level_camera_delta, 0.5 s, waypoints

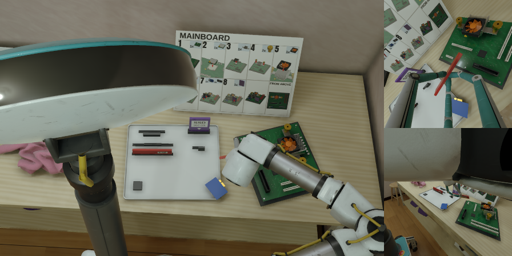R 192 1363 653, 12 84 54, 20 51 -84, 1, tips 0 -10 199, 4 4 199, -5 4 198. Base. Camera 1472, 3 88 48, 100 -3 0

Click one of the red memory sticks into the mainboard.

R638505458469495494524t500521491i478480487m521482488 B500500500
